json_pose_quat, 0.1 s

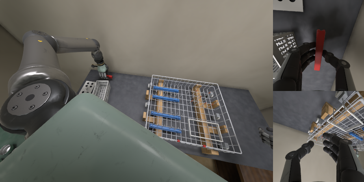R 494 -450 266, 46 45 -77, -81 56 -16, 25, tips 0 -22 145, 23 20 147, 0 21 146, -23 20 147. L 451 597 67, 0 -2 -100, 93 36 -1, 13, tips 0 17 144, 23 -14 147, 0 -14 146, -23 -14 146. Base. Camera 113 38 731, 45 28 -85, 54 -84 0
{"right": {"position": [0.494, -0.450, 0.266], "rotation": [0.331, -0.458, 0.820, 0.088], "gripper": 0.025, "thumb": [0.000, -0.022, 0.145], "index": [0.023, 0.020, 0.147], "middle": [0.000, 0.021, 0.146], "ring": [-0.023, 0.020, 0.147]}, "left": {"position": [0.451, 0.597, 0.067], "rotation": [0.004, 0.564, 0.826, -0.008], "gripper": 0.013, "thumb": [0.000, 0.017, 0.144], "index": [0.023, -0.014, 0.147], "middle": [0.000, -0.014, 0.146], "ring": [-0.023, -0.014, 0.146]}, "base": [0.000, 0.000, 0.000]}

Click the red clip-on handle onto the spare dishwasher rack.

{"right": {"rotation": [0.331, -0.458, 0.820, 0.089], "index": [0.023, 0.021, 0.146], "middle": [0.000, 0.020, 0.146], "ring": [-0.023, 0.021, 0.147]}, "left": {"position": [0.442, 0.560, 0.111], "rotation": [0.002, 0.564, 0.826, -0.009], "gripper": 0.000, "thumb": [0.000, 0.007, 0.140], "index": [0.023, -0.007, 0.144], "middle": [0.000, -0.009, 0.144], "ring": [-0.023, -0.009, 0.144]}}
